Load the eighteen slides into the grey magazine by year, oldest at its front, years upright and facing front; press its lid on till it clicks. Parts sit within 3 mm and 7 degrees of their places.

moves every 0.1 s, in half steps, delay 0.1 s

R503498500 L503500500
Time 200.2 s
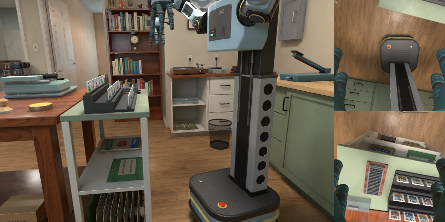C514 R486477572500600500531500405112t519434631i519566631m481566631r481434631e528413636 L495470474500600500469500595112t519566631i519434631m481434631r481566631e553426425

L507500483
L518500456
L528498422
L538498393
L542498375
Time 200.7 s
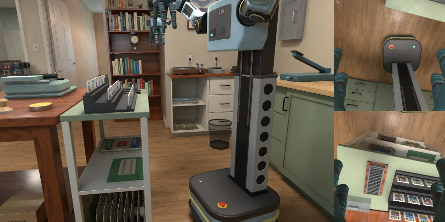C514 R486477573500600500531500405112t519434631i519566631m481566631r481434631e528413636 L498470465500600500469500595112t519566631i519434631m481434631r481566631e558428421

L546500370
L542500385
L533500411e554516477
L521500443
R501500502 L510498473
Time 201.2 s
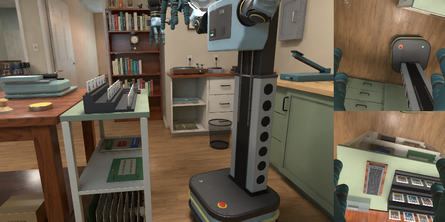C514 R486477572500600500531500405112t519434631i519566631m481566631r481434631e528413636 L507470440500600501469499595112t519566631i519434631m481434631r481566631e574434411

L504498492
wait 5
L504498502
hold
hold
hold
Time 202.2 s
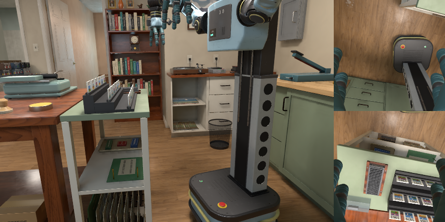C514 R486477572500600500531500405112t519434631i519566631m481566631r481434631e528413636 L508470438500600500469500595112t519566631i519434631m481434631r481566631e576434411

hold
R502498503
R502496506498504501500
R501492512494508502500
R503490518490512502500e520518522
R503486522487516502500e526524530
R503484522484520501500e528532534
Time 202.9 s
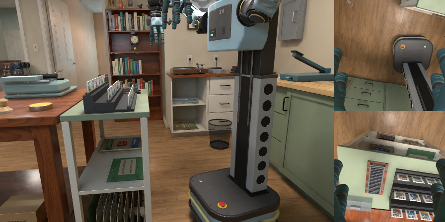C514 R486476574499600497527497404112t519434631i519566631m481566631r481434631e530415639 L508470438500600500469500595112t519566631i519434631m481434631r481566631e576434411

R505484521481520501500e528542537
R508486514477520502500
R512486506473518499500
R515488497472514498500e512576535
R517488483471508496500e501580529
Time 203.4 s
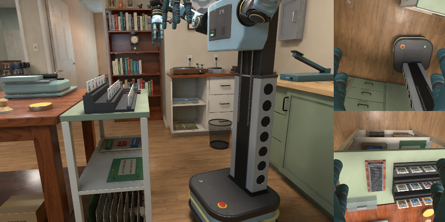C514 R487473577497598480513481403112t519434631i519566631m481566631r481434631e536426647 L508470438500600500469500595112t519566631i519434631m481434631r481566631e576434411

R521488468471502496500e484586519
R526486453471496496500e471586511
R530482442473488497500e452580497
R535478432479482498500e437572483
R540476425486476500500e424554472 Le501498502
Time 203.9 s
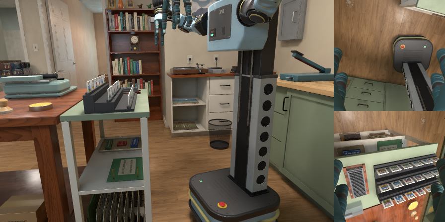C514 R491470569500591459511459409112t519434631i519566631m481566631r481434631e533444651 L508470438500600500469500595112t519566631i519434631m481434631r481566631e576434411

R545476422492472503500e419536461
R551476423500470507500e416510454 Le501494502
R556476429507470510500e421488446
R555480439513472515500e427470444
R553486451518474519500e437452441
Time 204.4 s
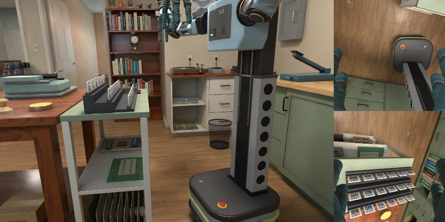C514 R501465553506589455530456415112t519434631i519566631m481566631r481434631e515451643 L507470438500600500469500595112t519566631i519434631m481434631r481566631e577433411

R547492462522478521500e451438444
R539496472525482522500e462434449
R533498481526486523500e473430451
R526502489526490523500e483432458
R519502496522492521500e495436462
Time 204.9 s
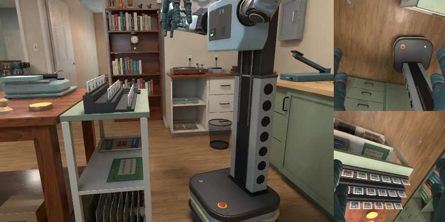C514 R511463544497596473549477416112t519434631i519566631m481566631r481434631e504438630 L508470438500600500469500595112t519566631i519434631m481434631r481566631e577433411

R513502501520496518500e499446471
R510502503516498516500e503456476
R505502504514500512500e502466482
R504500502509500509500
hold
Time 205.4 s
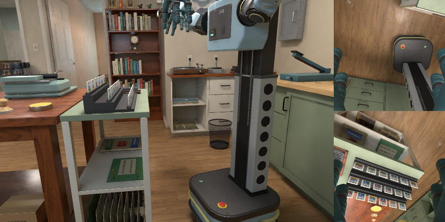C514 R513464544484598487554498416112t519434631i519566631m481566631r481434631e503426624 L508470438500600500469500595112t519566631i519434631m481434631r481566631e577433411

hold
R502500503
hold
hold
hold
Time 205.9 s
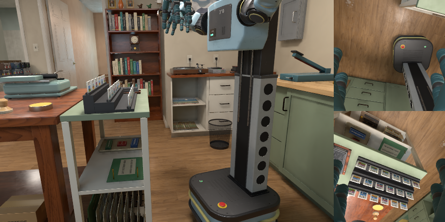C514 R513464544482598489554500416112t519434631i519566631m481566631r481434631e504425623 L508470438500600500469500595112t519566631i519434631m481434631r481566631e577433411

hold
hold
R504498502
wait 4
B505503497
B515509491
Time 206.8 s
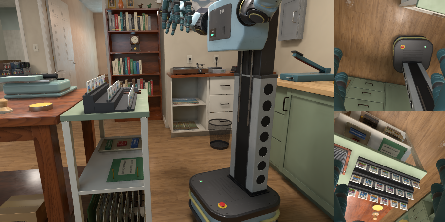C514 R514464544482598489554500416112t519434631i519566631m481566631r481434631e504425623 L508470438500600500469500595112t519566631i519434631m481434631r481566631e577433411

B526515484
B536520478
B544525473
B549528470
B552529469
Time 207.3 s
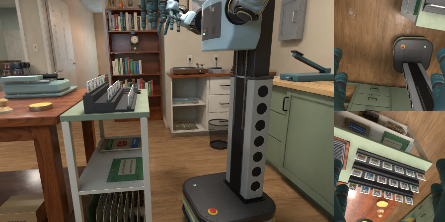C514 R500464535482598490547500412112t519434631i519566631m481566631r481434631e497425615 L486470430500600500476500597112t519566631i519434631m481434631r481566631e556433399

B552528469
B549527470
B543524473
L505496504 B536520478
B527515484
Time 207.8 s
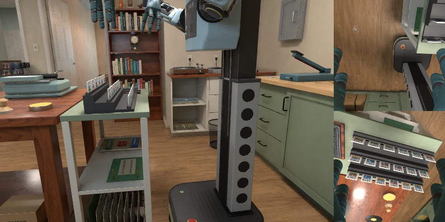C514 R479464523481598493537500407112t519434631i519566631m481566631r481434631e485425603 L453470420500600500487500599112t519566631i519434631m481434631r481566631e519433381

B516509490
hold
hold
hold
hold
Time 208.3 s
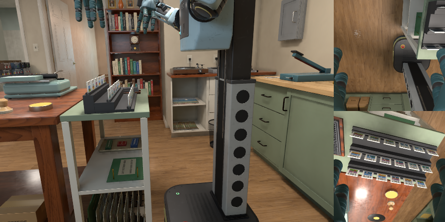C514 R475464522480598493535500406112t519434631i519566631m481566631r481434631e482425600 L447469419500600500490500599112t519566631i519434631m481434631r481566631e508433377

hold
hold
hold
hold
hold
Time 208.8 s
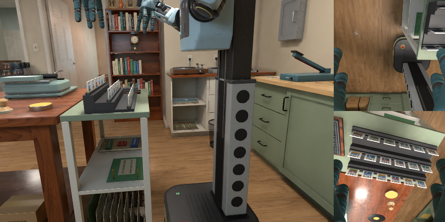C514 R474464521481598493535500406112t519434631i519566631m481566631r481434631e482425600 L446470419500600500490500599112t519566631i519434631m481434631r481566631e507433377

hold
hold
R492510503502492499500t500502500i500498500m500498500r500502500
R483520504502484499500t500512500i500488500m500488500r500512500
R476530507503476498500
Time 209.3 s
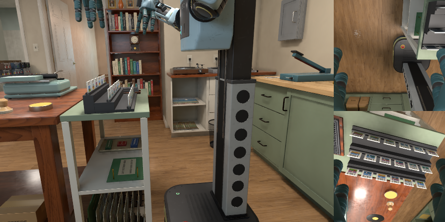C514 R474465522481598493537500407112t519436631i519565631m481565631r481435631e481425600 L446470419500600500490500599112t519566631i519434631m481434631r481566631e507433377

R469538507503470498500t500511500i500489500m500489500r500511500
R464542508503468498500t500511499i500490499m500490499r500510499
R462544509506466498500t500511500i500489500m500489500r500511500
R462544509506466498500t500511500i500489500m500489500r500511500
R462542509506466498500t500512500i500488500m500488500r500512500
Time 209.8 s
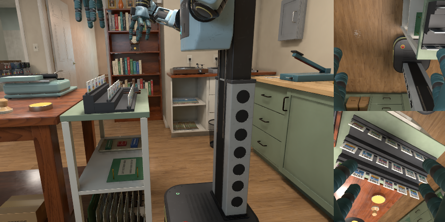C514 R466474523485599492558502419076t519455631i519547631m481547631r481453631e480432602 L446470419500600500490500599112t519566631i519434631m481434631r481566631e507433377

R461542508504466499500t500512500i500489500m500489500r500511500
R462542509504466499500t500512500i500489500m500489500r500511500
R462544509503466498500t500512500i500488500m500488500r500512500
R462544509505466497500t500512500i500488500m500488500r500512500
R461544508506466498500t500512500i500488500m500488500r500512500
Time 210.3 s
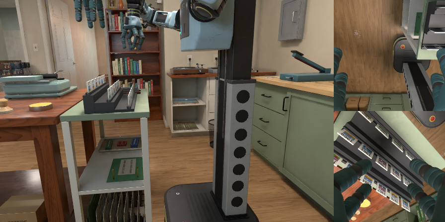C514 R457484525490599492578503437042t519473631i519531632m481531632r481469632e478439603 L446470419500600500490500599112t519566631i519434631m481434631r481566631e508433377

R461544508504466499500t500506500i500487500m500487500r500513500
R461544508504466499500t500505500i500494500m500494500r500506500
R462544509506466498500i500494500m500494500r500506500
R464544508506466498500t500506498i500493497m500493497r500507497
R466544507503466498500t500501499i500498499m500498499r500502499
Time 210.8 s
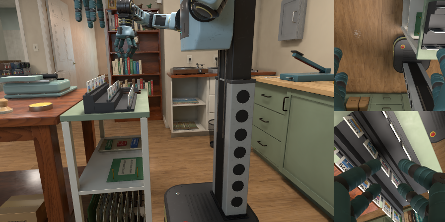C514 R448494526494600494592503460019t519483631i519518631m481518631r481482631e476443602 L446470419500600500490500599112t519566631i519434631m481434631r481566631e508433377

R467546506503466498500t500500501i500499500m500499500r500501500e489512491
R469548507504466499500t500498501
R471550508506466498500
R471550508506466498500
R475552506505466497500
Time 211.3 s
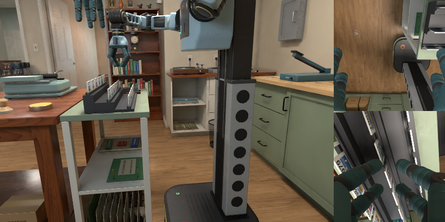C514 R440505528498600497599502486016t519484631i519516631m481516631r481484631e473447600 L446470419500600500490500599112t519566631i519434631m481434631r481566631e508433377

R477554506504466499500
R483556504504470499500
R488554504503476500500
R494544502502484499500
R498532501
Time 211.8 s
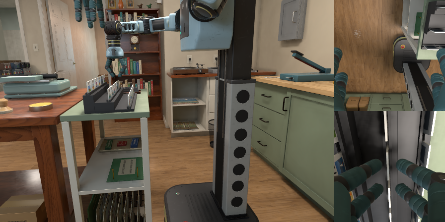C514 R435517529500600500600500509016t519484631i519516631m481516631r481484631e470451596 L446470419500600500490500599112t519566631i519434631m481434631r481566631e508433377

R501518502
hold
hold
hold
R503516500t500505500i500495500m500495500r500505500
R503532500
